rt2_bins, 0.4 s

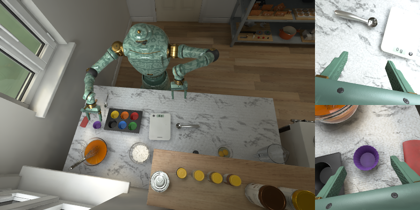R 715 -350 938, 61 0 -79, -1 -100 -1, 91. L 516 303 1048, 48 6 -87, 16 -99 2, 78. Base. Camera 1008 290 2055, -38 -12 -92, -12 99 -8

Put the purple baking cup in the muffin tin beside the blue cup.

0 151 131 99 128 128 128 44 128 128 128 128 128 128 75 128 128 128
